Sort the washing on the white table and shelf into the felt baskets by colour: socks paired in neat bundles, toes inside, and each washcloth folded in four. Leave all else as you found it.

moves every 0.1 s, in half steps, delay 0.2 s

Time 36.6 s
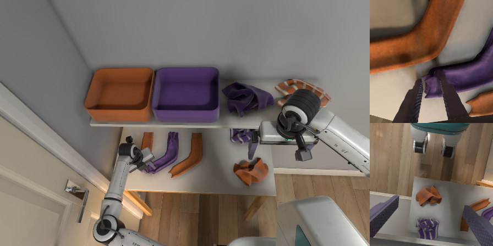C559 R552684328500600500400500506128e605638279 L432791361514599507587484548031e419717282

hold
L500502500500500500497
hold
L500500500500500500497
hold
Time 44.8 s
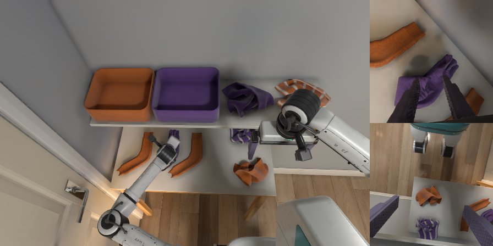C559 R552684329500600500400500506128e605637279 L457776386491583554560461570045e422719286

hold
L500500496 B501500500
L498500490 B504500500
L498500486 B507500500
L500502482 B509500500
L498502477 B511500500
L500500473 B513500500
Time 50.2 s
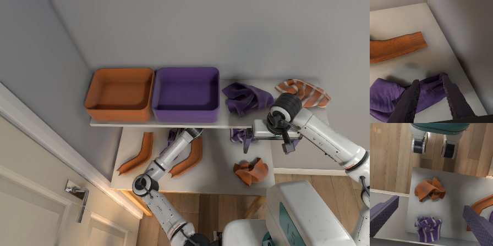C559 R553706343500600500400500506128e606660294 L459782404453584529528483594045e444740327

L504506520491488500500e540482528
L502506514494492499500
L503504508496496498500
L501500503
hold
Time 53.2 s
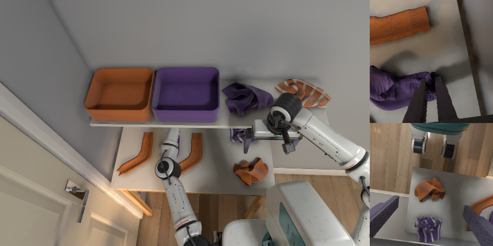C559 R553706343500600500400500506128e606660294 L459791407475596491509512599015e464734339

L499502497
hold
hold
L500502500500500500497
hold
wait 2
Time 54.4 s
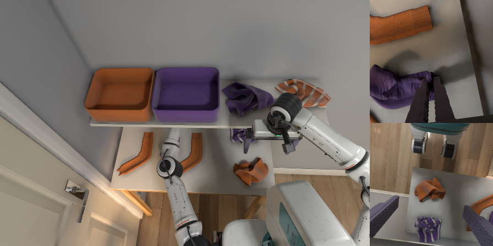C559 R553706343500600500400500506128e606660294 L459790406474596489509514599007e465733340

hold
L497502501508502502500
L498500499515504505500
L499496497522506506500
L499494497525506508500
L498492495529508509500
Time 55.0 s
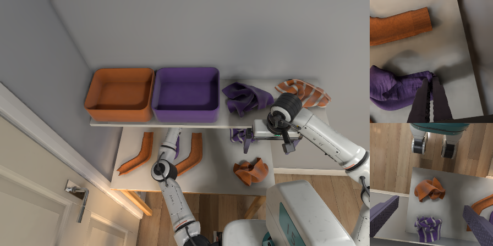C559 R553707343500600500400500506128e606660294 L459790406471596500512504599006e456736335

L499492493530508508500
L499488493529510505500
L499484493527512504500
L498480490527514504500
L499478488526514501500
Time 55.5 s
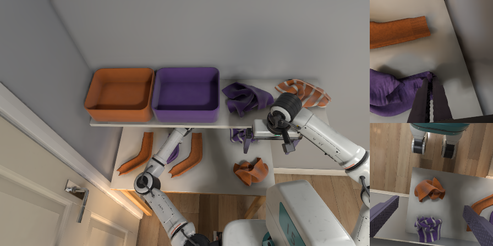C559 R553706343500600500400500506128e606660294 L459787404466589529521477595006e440740324

L497478483525516499500
L496478476524518496500
L496480471522518495500
L494482471521520494500
L492488470519520493500
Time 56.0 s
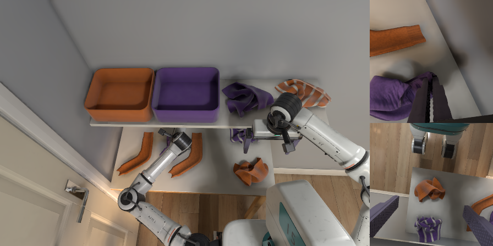C559 R553706343500600500400500506128e606660294 L458781398473579555535455582006e426740307

L492492467517520493500
L491498469518520491500
L491506469519520489500
L492512470518518486500
L492512471517518484500
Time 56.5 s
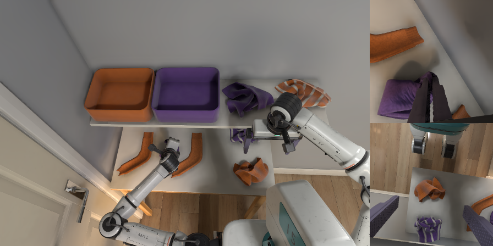C559 R553707343500600500400500506128e606660294 L456779390491569572545438565006e415732282

L492514476514516485500
L493514481512514484500
L497512488509512486500
L498508490507508490500
L498504495
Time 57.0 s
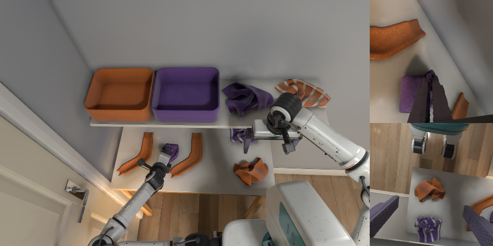C559 R553706343500600500400500506128e606660294 L454783383511559580543425550006e413723265

L498502499
hold
hold
L495504491502502496500
L491506482503504493500
L492504485
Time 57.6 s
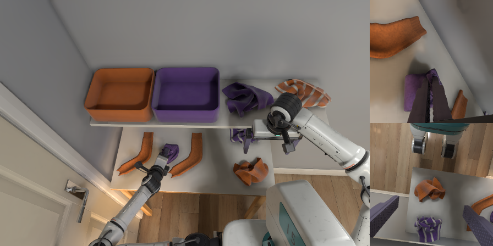C559 R553707343500600500400500506128e606660294 L453784382514557581542422547006e414721263

hold
hold
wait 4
L500500500500500500511
hold
hold
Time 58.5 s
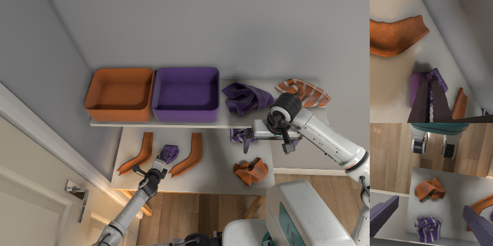C559 R553707343500600500400500506128e606660294 L452784380516556581541421546006e414720260

hold
hold
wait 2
L494500490497502501500
L486500478494504499500
L483498467491506500500
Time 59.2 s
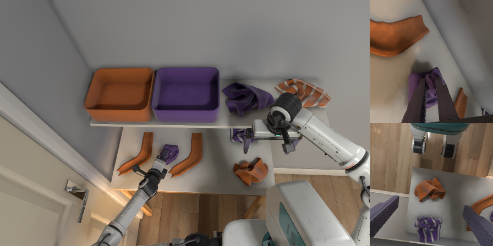C559 R553707343500600500400500506128e606660294 L452784379516556581541422546017e414719260

L478496463490506502513
L482490469492510507500e520426496
L488486479492514512500e522432506
L492484485493516514519e517452502
L494480486494520517500e506488483
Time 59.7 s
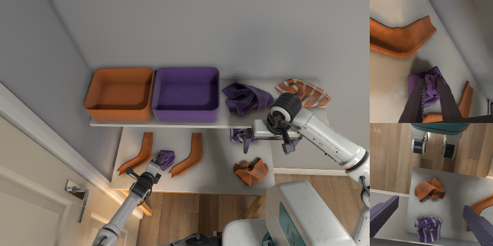C559 R553706343500600500400500506128e606660294 L447782371520564574549428549030e419702257

L496478485492524521511e498514477
L503478493492526521500
L508480502492524521511
L509482504492524521500
L506482505494524522509
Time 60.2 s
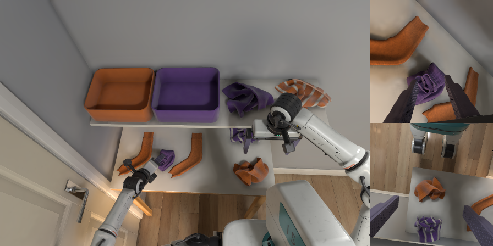C559 R553706343500600500400500506128e606660294 L447777369522572565571442540064e419703255

L508482506495522520500
L506486505497518516504
L505490503497514512500
L504492502497510510500
hold
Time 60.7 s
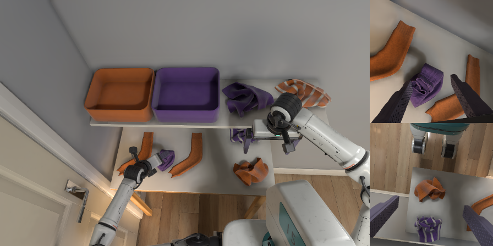C559 R553707343500600500400500506128e606660294 L448772370521579557586457528077e417706259

L500498500
hold
hold
L502502505500508504493
L503504508498514508481
L503508512498520514500
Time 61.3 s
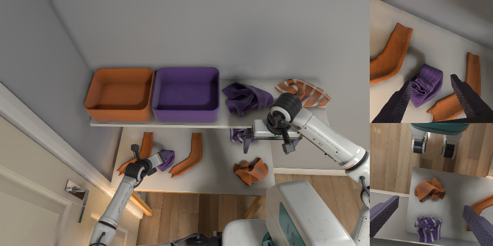C559 R553706343500600500400500506128e606660294 L448772370520580556588460526077e417707260

L503508512498526517469
L502508514498528519500
L502508514498528519487
L504508515498526519500
L504508515498526519491
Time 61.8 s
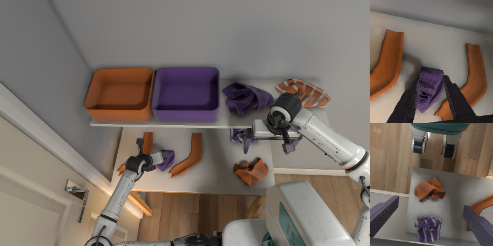C559 R553706343500600500400500506128e606660294 L449774373520584550596474505036e414716269

L503510512498528517500
L502514510498528517495
L501516507498528519500
L501520503497528516497
L498524499496524513500
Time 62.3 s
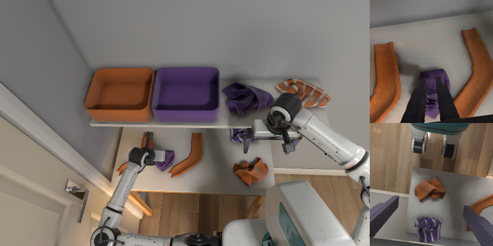C559 R553706343500600500400500506128e606660294 L450777377518588543597491479019e414733279

L496526494497520512500
L494526486498512508500
L489524477
L488522474
L489518477
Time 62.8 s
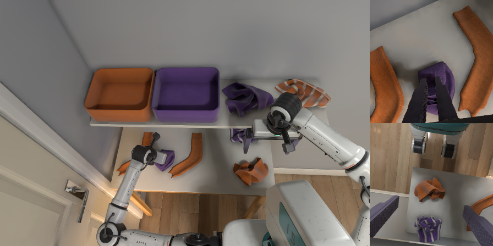C559 R553707343500600500400500506128e606660294 L449783375515591538592500462016e414732278

L491512482
L493510488
L497506492
hold
hold
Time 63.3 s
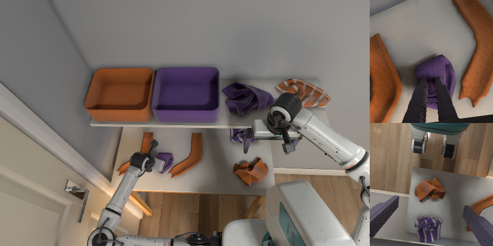C559 R553707343500600500400500506128e606660294 L446787370515591538593500462016e414720272

hold
hold
hold
L500492500500500500504
L500482500500500500515
L501472503
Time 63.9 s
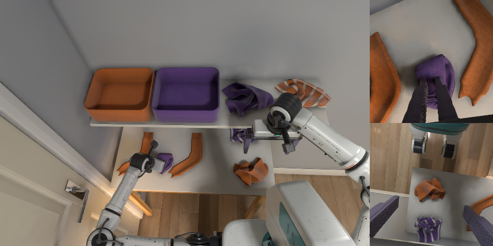C559 R553707343500600500400500506128e606660294 L446787370515591538593500462016e414720272

L503466504500500500540
L506474505500500500540
L507484508500500500540
L507488508500500500529
L506490505500500500522
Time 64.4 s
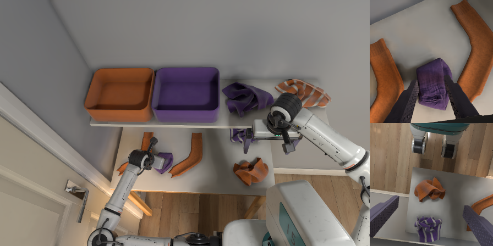C559 R553706343500600500400500506128e606660294 L447780371515591538593500462071e414724274

L505492504
L505494504
hold
hold
hold
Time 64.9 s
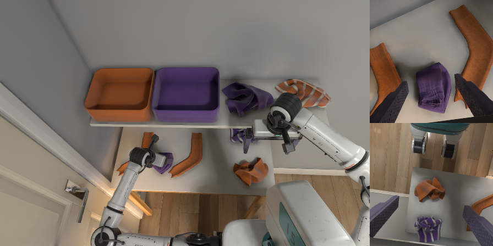C559 R553707343500600500400500506128e606660294 L449778372515591538593500462093e414729276

L499510497498502499496
L500522496497504501491
L500530496496506503500
L501532494495506502490
L498534495497504501500
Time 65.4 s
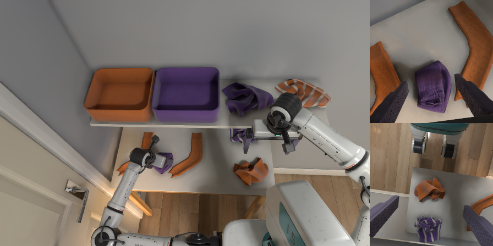C559 R553706343500600500400500506128e606660294 L449782371516592536591500459093e414729277

L499534497
L501528498500502500500
L500520500
L500510500
hold
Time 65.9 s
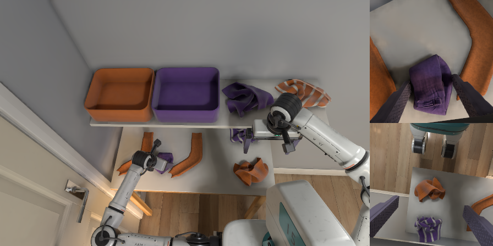C559 R553707343500600500400500506128e606660294 L448790370516593534590500457083e414729276

hold
hold
L500500500500500500486
hold
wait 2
L500500500500500500497
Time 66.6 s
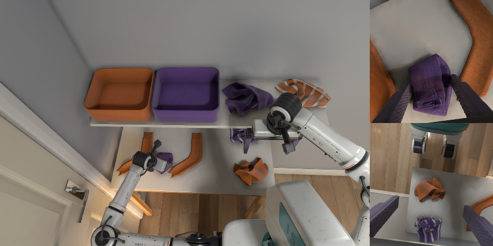C559 R553707343500600500400500506128e606660294 L449790370516593534590500457069e414728276

hold
hold
hold
L500500500500500500490
hold
L500500500500500500497
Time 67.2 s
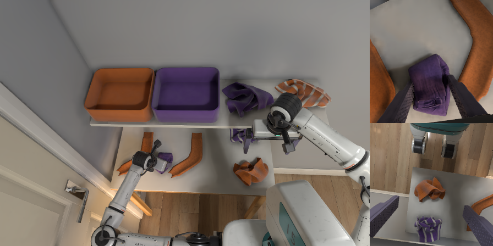C559 R553707343500600500400500506128e606660294 L449790370516593534590500457056e414728276

L500500500500500500490
hold
L500500500500500500509
hold
hold
hold
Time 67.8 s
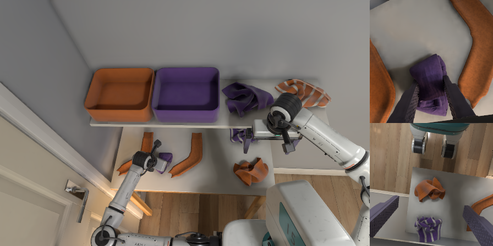C559 R553707343500600500400500506128e606660294 L449790370516593534590500457046e414728276

hold
L500500500500500500490
hold
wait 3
L500502500500500500497
hold
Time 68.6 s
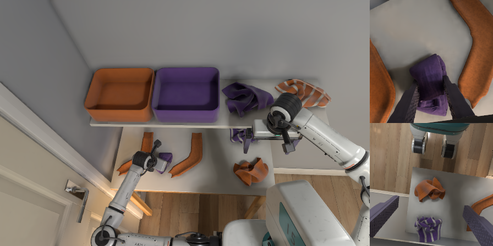C559 R553707343500600500400500506128e606660294 L449790370516593534590500457045e414728276

L500500500
L500500500500500500496
hold
hold
hold
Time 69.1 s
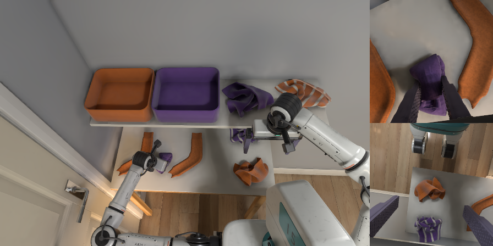C559 R553706343500600500400500506128e606660294 L449790370516593534590500457038e414728276

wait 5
L499488497
L499476493
L502466487500498500500
L503460484500496500500
L507460477503492499500
L512464470503488499500
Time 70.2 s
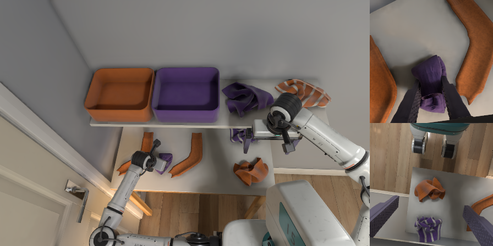C559 R553707343500600500400500506128e606660294 L449785368516593534591500458038e414722273

L514466467503488499500
L514468467501490498500
L513466469501490498500
L513464473501488498500
L514460480501490498500
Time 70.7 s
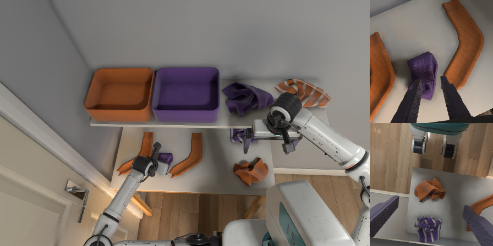C559 R553707343500600500400500506128e606660294 L452775360513592538595500468038e417706263

L516456485500492500500
L514460489500492500500
L511466490500494500500
L510474494500496500500
L507482495500496500500
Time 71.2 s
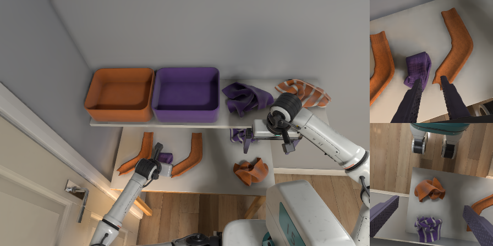C559 R553707343500600500400500506128e606660294 L456764355509591540597500477038e419701259

L504490497
Le496506503
hold
hold
L494512508498504499509
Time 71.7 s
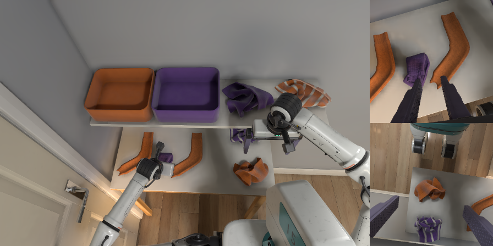C559 R553706343500600500400500506128e606660294 L457760354509591540598500479038e419701259

L488522516498510499525
L482532524497516501500
L476536531497520501540
L475540533497522501540
L476542531499520502526
